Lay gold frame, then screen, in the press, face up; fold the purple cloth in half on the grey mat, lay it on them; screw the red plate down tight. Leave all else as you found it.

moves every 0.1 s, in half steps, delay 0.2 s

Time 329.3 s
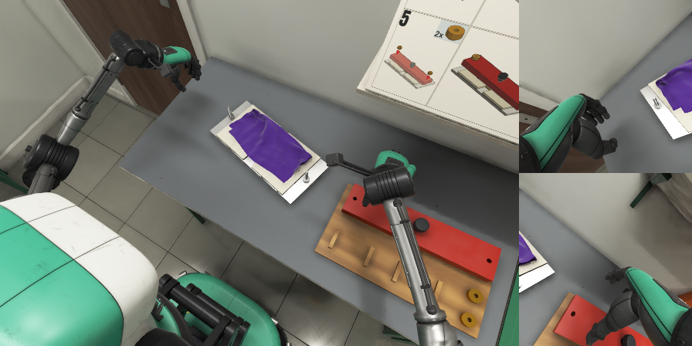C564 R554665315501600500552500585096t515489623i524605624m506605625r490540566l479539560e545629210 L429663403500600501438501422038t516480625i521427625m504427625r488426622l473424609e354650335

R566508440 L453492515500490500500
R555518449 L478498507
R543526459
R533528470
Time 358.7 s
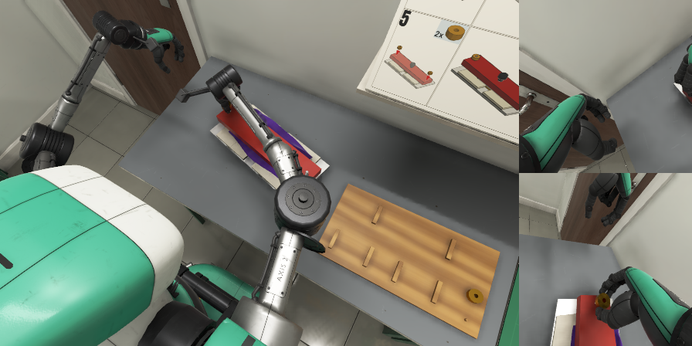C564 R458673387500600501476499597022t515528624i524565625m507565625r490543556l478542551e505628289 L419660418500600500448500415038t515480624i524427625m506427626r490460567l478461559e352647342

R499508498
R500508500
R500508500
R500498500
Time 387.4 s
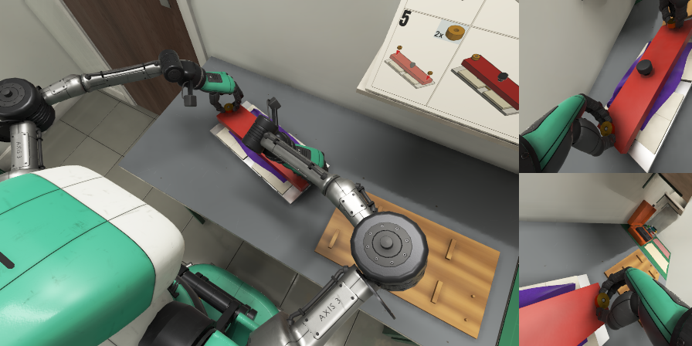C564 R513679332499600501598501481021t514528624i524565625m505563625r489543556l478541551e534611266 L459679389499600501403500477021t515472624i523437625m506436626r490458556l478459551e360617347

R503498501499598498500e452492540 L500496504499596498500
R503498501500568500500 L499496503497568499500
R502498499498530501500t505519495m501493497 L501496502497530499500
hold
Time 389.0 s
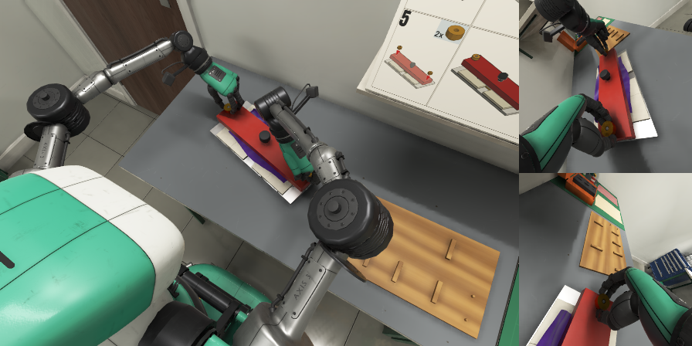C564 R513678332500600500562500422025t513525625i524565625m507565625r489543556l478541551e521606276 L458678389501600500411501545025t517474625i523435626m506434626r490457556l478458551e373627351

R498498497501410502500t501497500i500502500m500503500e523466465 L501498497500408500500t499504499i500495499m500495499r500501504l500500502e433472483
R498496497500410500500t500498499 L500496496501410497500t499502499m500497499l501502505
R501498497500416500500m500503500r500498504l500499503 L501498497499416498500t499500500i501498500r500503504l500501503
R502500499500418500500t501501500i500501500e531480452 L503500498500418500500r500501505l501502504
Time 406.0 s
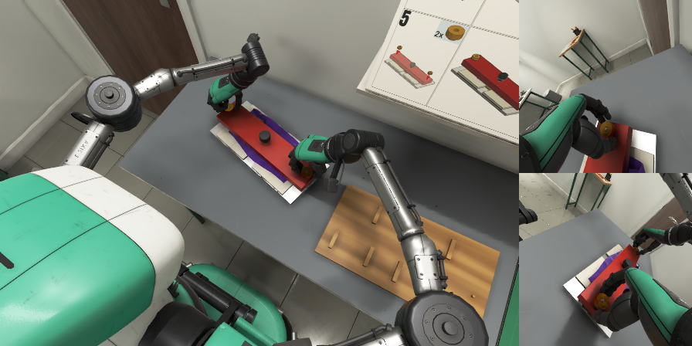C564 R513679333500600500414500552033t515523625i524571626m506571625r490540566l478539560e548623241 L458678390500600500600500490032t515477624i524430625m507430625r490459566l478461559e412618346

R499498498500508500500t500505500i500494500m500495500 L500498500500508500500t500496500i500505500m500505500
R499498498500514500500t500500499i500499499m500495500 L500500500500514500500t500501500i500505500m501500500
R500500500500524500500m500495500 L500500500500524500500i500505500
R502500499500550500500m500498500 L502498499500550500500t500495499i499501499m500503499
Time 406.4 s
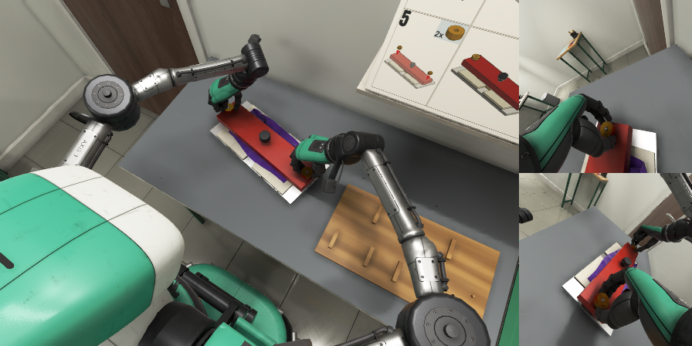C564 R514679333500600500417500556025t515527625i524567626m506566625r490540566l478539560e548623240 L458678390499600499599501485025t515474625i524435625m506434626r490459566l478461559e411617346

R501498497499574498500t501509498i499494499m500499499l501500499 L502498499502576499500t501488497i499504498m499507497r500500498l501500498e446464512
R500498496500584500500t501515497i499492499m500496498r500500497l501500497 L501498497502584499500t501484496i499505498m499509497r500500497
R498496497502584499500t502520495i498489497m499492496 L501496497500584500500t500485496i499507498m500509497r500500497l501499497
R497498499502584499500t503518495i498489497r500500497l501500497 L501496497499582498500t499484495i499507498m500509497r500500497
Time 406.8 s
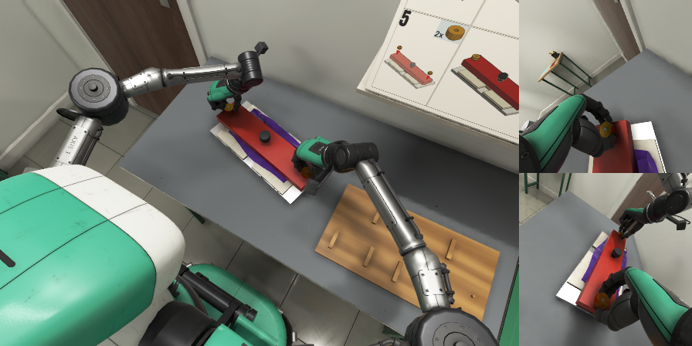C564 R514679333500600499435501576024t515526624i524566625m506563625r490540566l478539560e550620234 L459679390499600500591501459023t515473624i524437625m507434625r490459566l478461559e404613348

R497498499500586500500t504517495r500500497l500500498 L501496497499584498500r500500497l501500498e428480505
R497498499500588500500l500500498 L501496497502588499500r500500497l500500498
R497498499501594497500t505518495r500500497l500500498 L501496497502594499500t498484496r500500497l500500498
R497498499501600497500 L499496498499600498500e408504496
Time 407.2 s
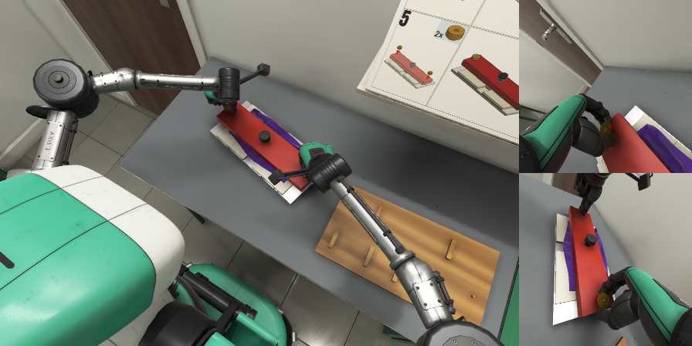C564 R514679332500600499492501600020t513529624i524565625m506563624r490540562l479539556e549615232 L459679390499600500551500414019t517471624i524438625m506435625r490459562l479460556e389608349

R497498499499602498500r500501497l500501498 L499496498499602498500t498484495r500499497l500499498
R498498501499602498500 L499496498501600497500e418516490
R498498501499596498500e461492588 L498496501501596497500
R498498501498590497500t505518495m500493498r500501499l500501498 L498496501501590497500t498485495m500510496r500499499l500499498
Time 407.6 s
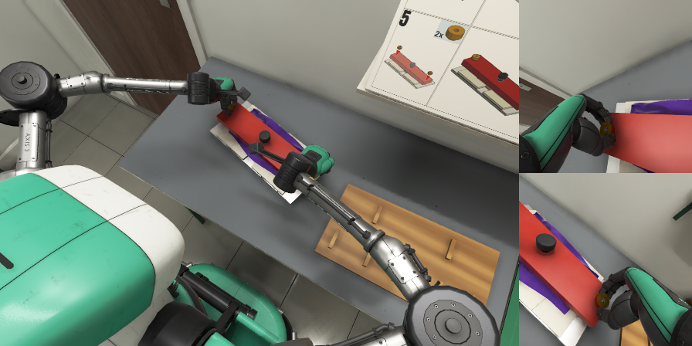C564 R514679332499600500558501582020t513529624i524565625m506563624r490540559l479540554e546613243 L459679389499600500482500402019t517471624i524439625m506435625r490460559l479460554e371609349

R498498501498586497500 L499494503501584497500
R498498501499582498500e460510565 L499496503499580498500
R498498501497580499500r499501499l500501500e456488558 L499494503499578498500t498484495r500499499e496542505
R501498502497584499500e445464555 L499494506501582497500e506564510
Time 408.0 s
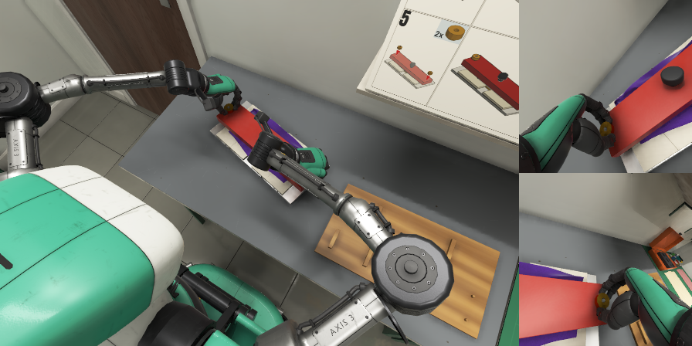C564 R513679332500600500598500519020t513529624i524564625m506563625r490542557l478541551e538613260 L459679389499600501419500442020t516471624i524439625m507435625r490458557l478459551e361613347

R501498502497588499500e438454552 L497494507499586498500e525568513
R501498502499594498500e441468546 L497496507499592498500
R501498502500598500500e455500542 L499496506499596498500
R501498502500576500500t506519494m500494497r500501499 L500496504499574498500
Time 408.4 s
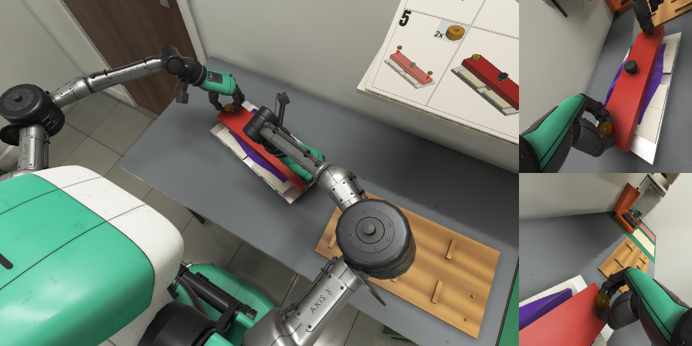C564 R513679332500600500591500459020t513528624i524564625m506562625r490542556l478542551e528607271 L459679388499600501400499499020t516472624i524439625m507435625r490457556l478458551e362624349

R501498502498536501500 L502496503497536499500
hold
R503498501500502500500
hold
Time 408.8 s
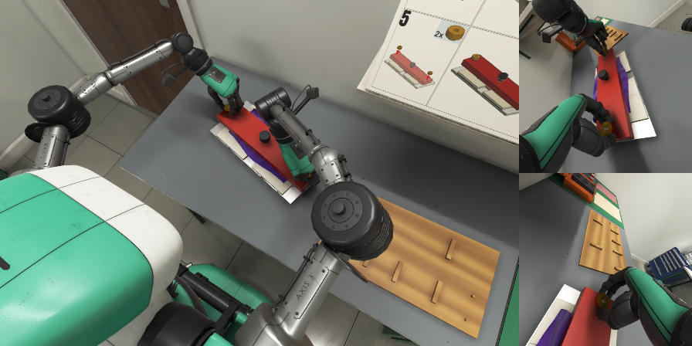C564 R512679332500600500560500420020t513529624i524564625m506563625r490543556l478542551e522608276 L458679388501600501412500547020t516472624i524439625m507435625r490457556l478458551e373628351

R500500500 L500500500500500500500
hold
hold
hold
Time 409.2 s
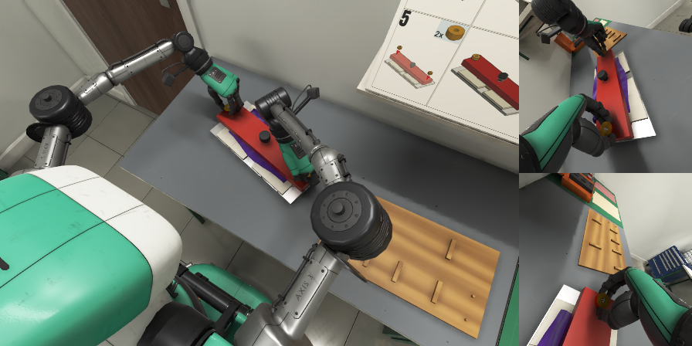C564 R512679332500600501559500419020t514529624i524565625m506563625r490543556l478542551e522608276 L458679388501600501413500549020t516471624i524439625m507435625r490457556l478458551e373628351

hold
R500500500500500500500 L500500500500500500500
hold
hold
hold
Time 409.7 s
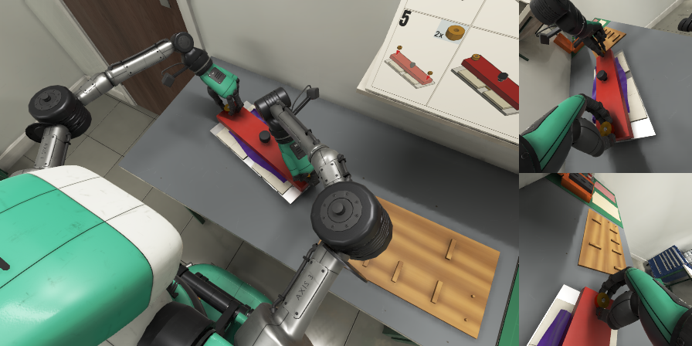C564 R512679332500600501559500419020t514529624i524565625m506563625r490543556l478542551e522608276 L458679388501600501413500549019t516471624i524439625m507435625r490457556l478458551e373628351

R503498501498496501500t503512497i499492498m500497499 L502498503498496501500t498489497i499503499m499506497
R506498501498494501500t501503500i500498500m500499500 L503494505498492501500t499498500i500501500m500502500
R506498501500492500500t500499500i500501500m500501500 L503494505500490500500t500501500i500499500m500499500
R504498502500482500500t500499500i500502500m500501500 L503496505500482500500t500501500i500499500m500499500
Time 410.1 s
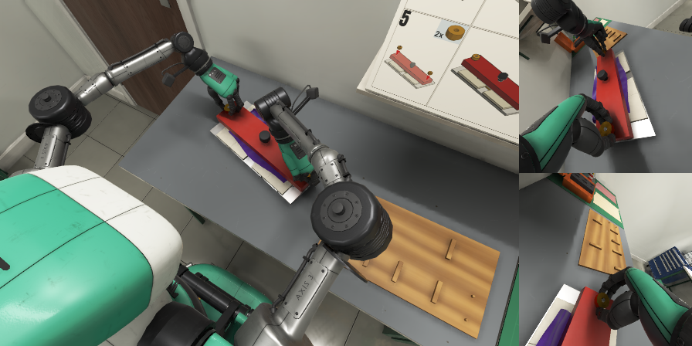C564 R512679332500600500560500420021t514528624i524565626m506563625r490543556l478542551e522608276 L458679388500600500412500548020t515472624i524439625m506434625r490457556l478458551e373628351

R503500501500450500500t501499500i500502500m500502500 L502498503500450500500t500501500i500498500m500498500
R502500499500418500500t501499500i500503500m500503500 L501498502500416500500t500502500i500498500m500498500e432480486
R499498498500408500500t501497500i500504500m500505500r500499502l500499501e526466463 L502496499501406497500t500503500i499497500m500496500
R499496498500412500500t500497500m500505500r500496503l501498505 L503496498501412497500t500503499i499498499
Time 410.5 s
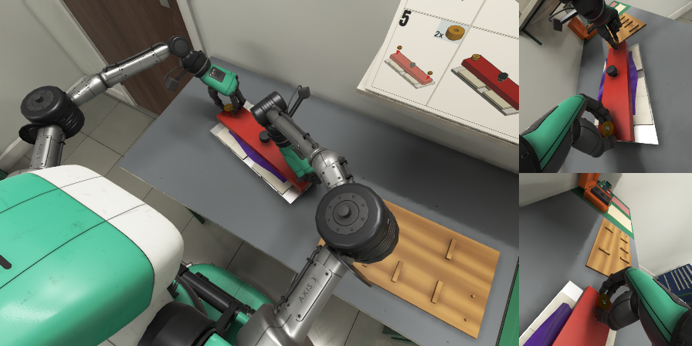C564 R513679332500600500579500438026t514525625i524567626m506565625r490543556l478542551e523607275 L459679389500600500403500522026t515474624i525435625m507432626r490457556l478458551e369627350

R500498500500416500500r500499505l500499503 L503498498500416500500
R502498499500416500500t500499500r500499503l501499505e530476450 L502498499500418500500t500500499i500498500r500501502l500501502
R502500499500416500500t500501500r500501505l501499504 L502498499500416500500t500500501i500498501r500501504l500501503
R499498498501410502500t500501500 L500498500500408500500i500498501r500503505l501502506e520496506
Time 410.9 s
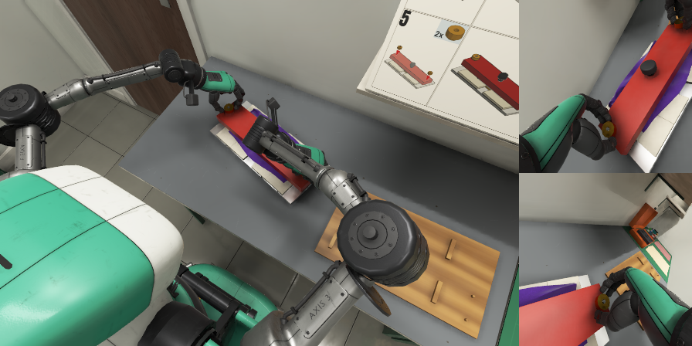C564 R513679332500600500600500499033t515522625i524571626m506571625r490541560l478541555e529601266 L459679389500600500409500459032t515477624i524433624m507429626r490457556l478458551e359622348

R499500498499402503500r500501503l500499502 L501502502500398500500m500501500r500501506l500500504
R500498500501398502500r500500502e546508415 L502502503500394500500i500499500l500500502
R501498502501396502500l500500501 L501498502501394502500r500499503l500500502e578486515
R500498500501398502500r500499501e539530419 L498498501499396503500r500500502
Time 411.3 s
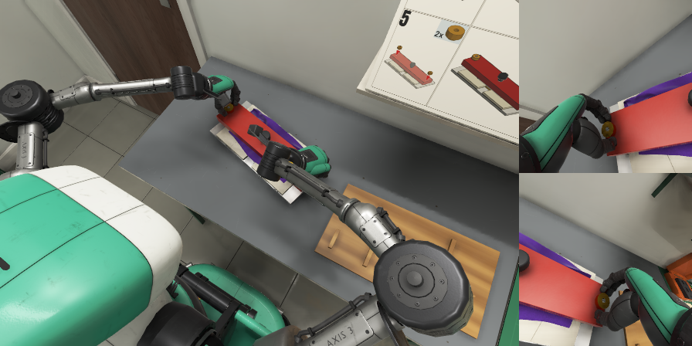C564 R513679332500600499577501563033t515523625i524571626m506571625r490541564l478539559e538599253 L459679390501600500456500410033t515477625i524430625m507429626r490460563l478460556e363620349

R500498500501402502500r500499501 L498498501499400503500
R503502501501410502500 L499504498499408503500r500501501l500500501e589496503
R504498502502420503500e515528467 L500502500499418503500
R502498503502426503500 L497500499498422504500l501500501
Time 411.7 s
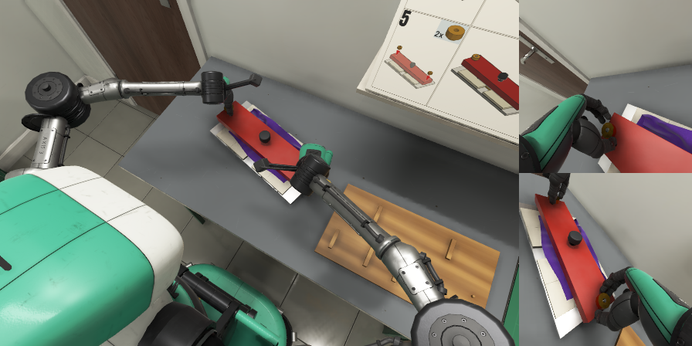C564 R513679332501600499514501599033t515523625i524571626m506571625r490540566l478539560e545604237 L459678390501600501528500404033t515477625i524430625m507430626r490460565l478460558e379618351

R502498503501426502500e515558493 L497502499497424502500l501501501e573510492
R502498503501424502500e515576505 L499500498498424501500e570504487
R502502499499420503500e507574519 L499502498499418503500e577490480
R500502500498410501500 L498504497498410504500e584482472
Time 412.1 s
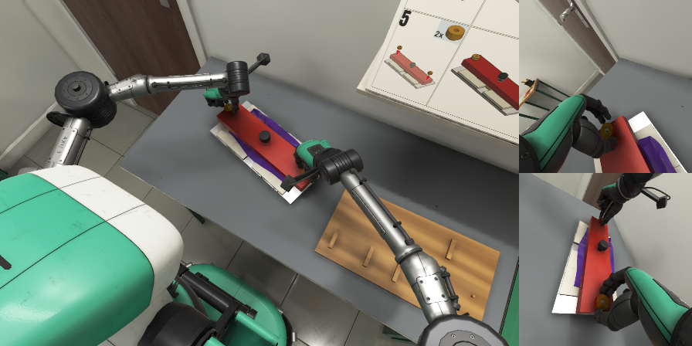C564 R513678333501600500459501591033t515523625i524571626m506571625r490540566l478539560e548612233 L459678390500600500576500435033t515477625i524430625m507430626r490460566l479461559e395619351

R499500503501418502500 L500498500498420501500
R497498502501452502500 L500496500500454500500e537502484
L497500499
hold
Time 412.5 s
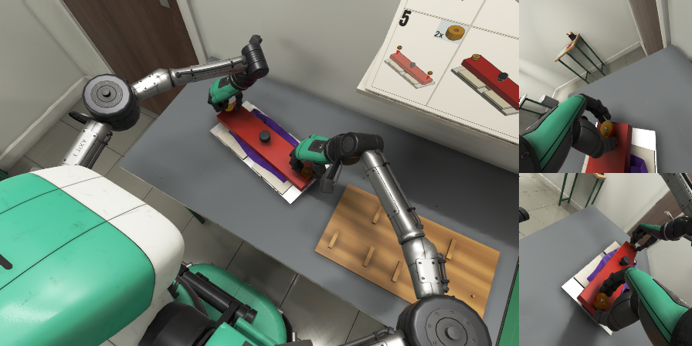C564 R514679333500600500418500557033t515523625i524571626m506571625r490540566l478539560e548623240 L459678390499600500599500484033t515477625i524430625m507430626r490460566l479461559e411618346

hold
R502500499500504500500t500505500i500494500m501496500 L500500500500504500500t500494500i500505500m500505500
R503500501500506500500t500506500m501495500 L500500500500506500500m500506500
R500500500500508500500t500505500i500493500m500495500 L500498500500508500500t500494500i500505500m500506500
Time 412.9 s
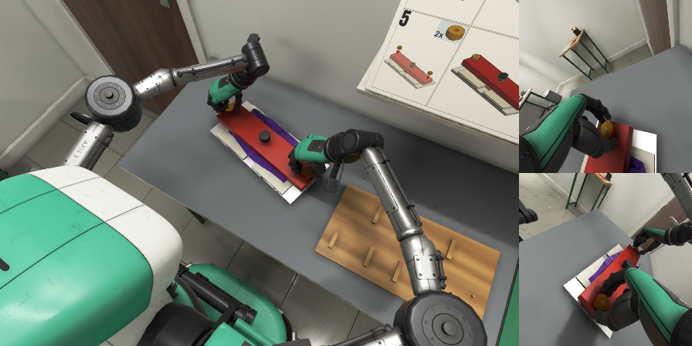C564 R513678333500600500414500552032t515523625i524571626m506571625r490540566l478539560e548624241 L458678390499600500599501490032t515477625i524430625m507430626r490460566l479461559e412618345

R497498499500508500500t500500499i500498500m500495500 L500498500500508500500t500500499i500505500m500501499
R500498500500514500500m500495500 L500500500500514500500i500506500
R500500500500524500500m500495500 L500500500500524500500t500492498i500502499m500505498
R502500499500550500500t501511498i499493498m500498498r500500499l501500499 L500498500500550500500t501483496i499505498m499510497r500499498l500499498
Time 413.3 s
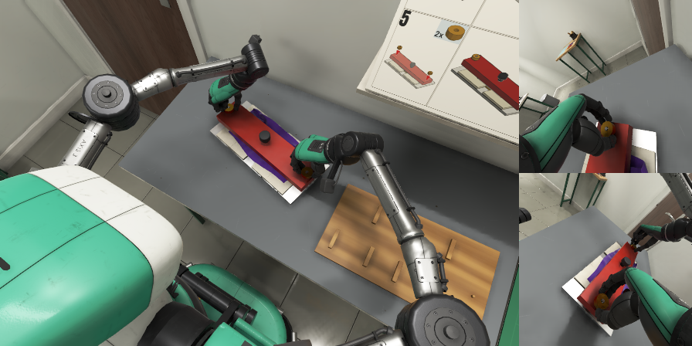C564 R513678333500600500418500557025t514525625i524566626m506564626r490540566l478539560e548623240 L458678390499600500599501484025t516474625i524435626m507433626r490460566l479461559e411617346

R501498497500574500500t502518496i498489497m499496497r500500497l501500497e506462461 L502496499501576497500t501479495i498506498m499511497r500500497l501500497e442466513
R500498496502584499500 L501496497501584497500i499506498m499511496l501500497
R498496497502582499500t504517496i498489497m500494498r500500497l501500497 L499498498500582500500t499480493i499507497m500512495r500500497l501500498
R496498498500580500500t505519494i498487496m500493497r500500497 L499498498500580500500t498477491i499510496m500514494r500500497l500500498
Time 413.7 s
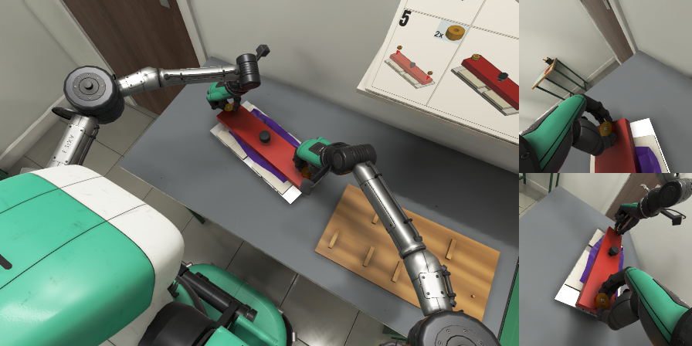C564 R514679333500600499448501585020t513529624i524565626m506562624r490540564l479539558e549620234 L459679390500600500583500445020t518471624i523437625m506434626r491460563l479461557e404613348

R496498498500584500500t505522493i498486495m500491496r500500497l500500498e499496506 L499496498502584499500l500500498e423482505
R496498498500588500500t506523492i498485495r500500497l500500498 L499496498501588497500t497477492i498508498r500500497l500500498
R497498499499594498500r500500497l500500498 L499496498499592498500l500499498e415492499
R497498499499600498500r500501497l500501498 L500496500499600498500
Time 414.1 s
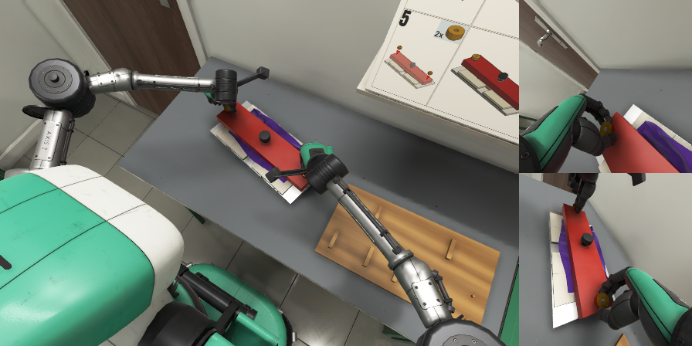C564 R514679332500600499498501600019t512529624i524564626m506562624r490540561l479539555e549615232 L459679390499600500544501410019t518470624i524438624m506435625r491460561l479461555e389609349

R497498499499606498500 L497496499502604499500i499509497r499499498l500499498e408510492
R497498499499608498500 L497496499501606497500
R496498500499602498500t507523492r500501499l500501499e458492592 L498496501501602497500e434516492
R498498501499592498500e458490580 L499494503501590497500t497477492r500499499l500499499
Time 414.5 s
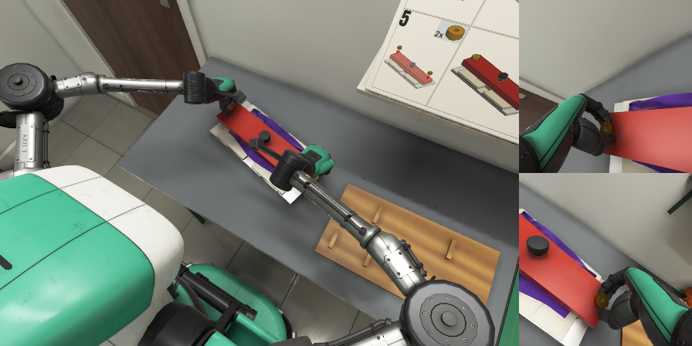C564 R514679332499600500572501569019t512529624i525564626m506562624r490541558l479540552e546614243 L459679389499600500464500407019t517470624i523438625m506435626r490460558l479459552e371609349

R498498501499584498500 L499494503501582497500
R498498501497580499500t509523492r499501499l500501499e461504562 L499494506501578497500
R498498501497578499500e454488559 L499494506501576497500t497477492r500498499
R498498501497576499500e450470552 L500494507499574498500e508554509
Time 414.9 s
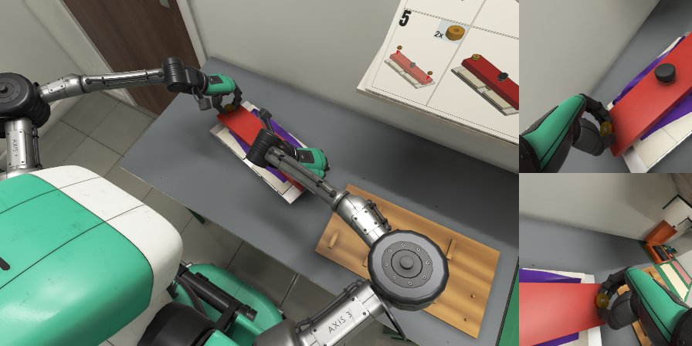C564 R513679331499600501599500510019t512529624i525564626m506562624r490541557l478541552e538613259 L459679389499600501414500449019t517471624i524439625m506435625r490459556l478458551e361613347

R499498503497570499500e452470544 L500494507499568498500
R499498503497562499500e457472534 L500494507499560498500
R501498502498558501500e461476529 L501496506499556498500t495476491i499508497m500513495
R502498503500558500500e470490523 L501496506499556498500
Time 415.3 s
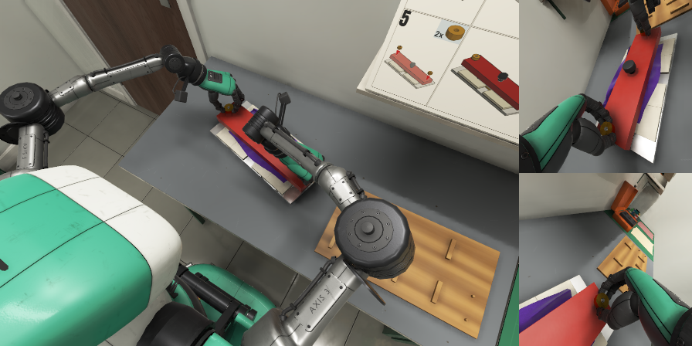C564 R513679331500600500591500459019t513529624i525564626m506562624r490542556l478542551e529608270 L458679389500600501400500499019t518471624i524438625m506435625r490457556l478458551e362621348

R502498503500558500500 L501496506499556498500
R502498503498554501500 L501496506499552498500
R502498503498534501500 L503496505500534500500t494477492
Rt510524492i496485495m500492497r500501500
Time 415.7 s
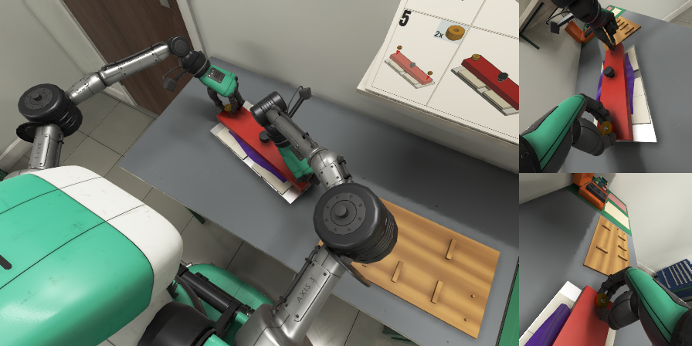C564 R512679332500600501567501426019t513529624i525564626m506562624r490542556l478542551e523606275 L458679389501600501408500539019t518470624i524438625m506435626r490457556l478458551e370626351

hold
R503498501
hold
R501500502500500500500 L501500502500500500500t492478491i498509497
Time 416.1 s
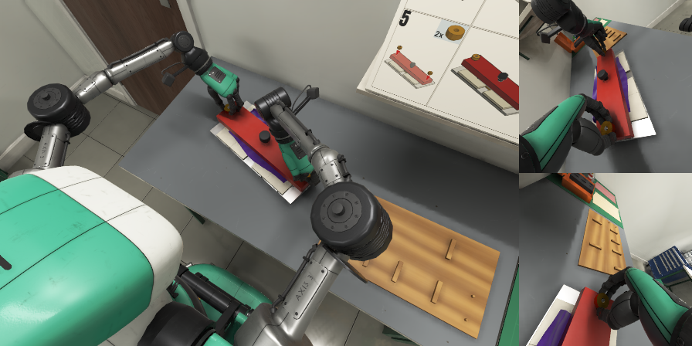C564 R512679332500600501559500419019t513529624i523564626m506562624r490543556l478542551e522608276 L458679389501600501413500549019t518470624i524438625m506435626r490457556l478458551e374627351

hold
hold
hold
R503500501498498501500t508520494i498487496m499493498 L505498504498496501500t495481494i499507498m500512496
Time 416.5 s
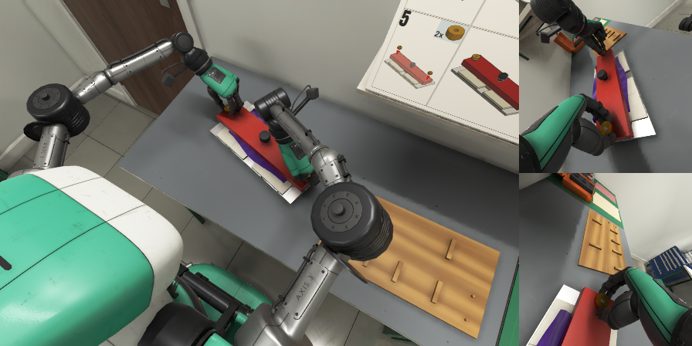C564 R512679332501600501559500419019t513529624i523564626m506562624r490543556l478542551e522608276 L458679389501600501413500549019t517470624i524438625m506435626r490457556l478458551e373627351

R504498502498496501500t504509498i499494499m500497499 L506496506497494499500t497492498i499503499m500505498
R504498502498492501500t500499500i500501500m500501500 L505494504497490499500t500501500i500499500m500499500
R504498502498482501500t500499500 L505496504498482501500
R503498501499450503500t500499500i500502500m500502500e502464485 L503496505500448500500t499501500i500498500m500498500
R502500499499416503500t501499500i500502500m500502500 L501498502500416500500t499501500i500498500m500498500
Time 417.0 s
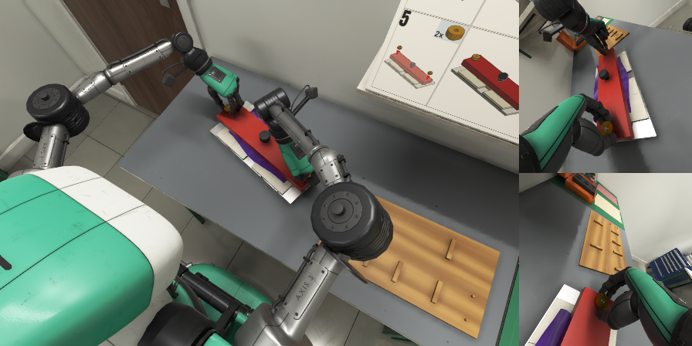C564 R512679332500600501561500421021t513528624i523565626m506562625r490543556l478542551e522608276 L458679389501600500411500546021t518471624i524437625m506434626r490457556l478458551e373627351

R500498496498406501500t501497500i500505500m501504500 L499496498499406498500t499502500i500497500m500495500e437470483
R500498496500410500500t501496500m501506500r500498504l500500503 L502496496499412498500t499503500i499496500r500501502l500501501
R501498497500414500500m500505500r500499504l501498505 L502498496499416498500t498503499m500498499r500502506l500502505
R499500498500416500500t501500500r500499507l501498506 L502502496500418500500t498501499r500501505
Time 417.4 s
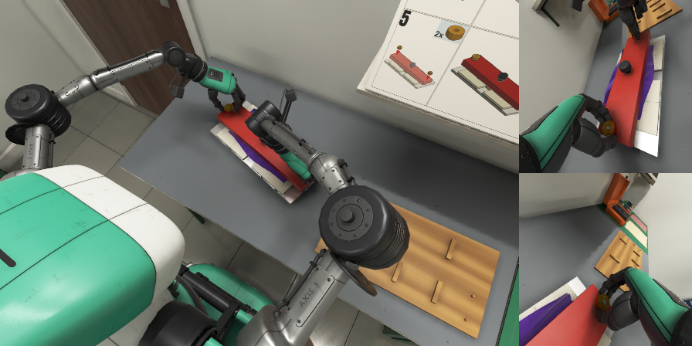C564 R513679332500600500592500461028t514524624i523568626m506566625r490543556l478542551e525601271 L458679390500600500400500496028t517475625i524433625m506431626r490457556l478458551e362623349

R500500500500418500500i500500499r500499505l500499503 L502500499500418500500t499500500r500501503
R500500500500412500500r500499504l500500502e541492434 L500498500500410500500r500502503l501501503
R500498500501404502500r500500502l500500502 L501500502500402500500r500502503l501501503
R499498498501400502500r500500502e546506415 L501498502501396502500r500501503
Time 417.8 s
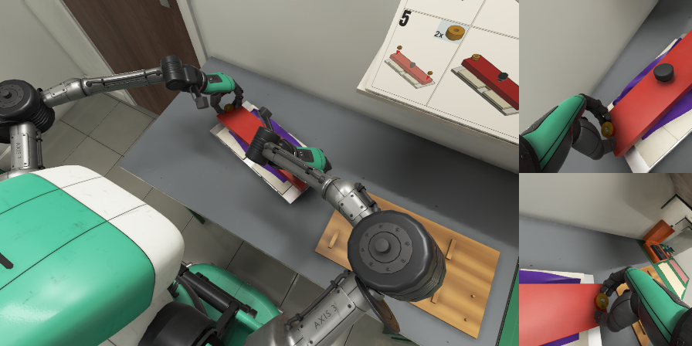C564 R513679332500600500597500523034t515522624i523571626m506571625r490541563l478540557e532598260 L459679389500600500420500440033t515477624i524430625m506429625r490459561l478460555e359617347

R502498499501400502500 L501500502499396503500l500500502
R502498499501430502500l501499501 L501500502501428502500r500499501
R503498501501470502500 L501500502501470502500r500499501
hold
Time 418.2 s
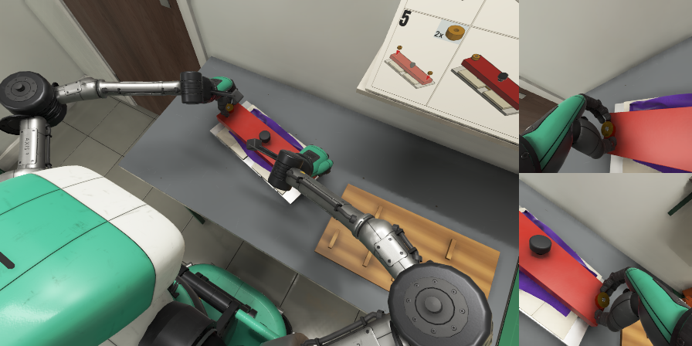C564 R513679332500600499557500582033t515523624i523571625m506571625r490540566l478540559e542599244 L459678389501600500481500402032t515477624i524430625m506429625r490461565l479461559e370615350

hold
hold
hold
R502500499500504500500t500505500i500497500m500496500 L499500498498502501500t500496500i500504500m500504500
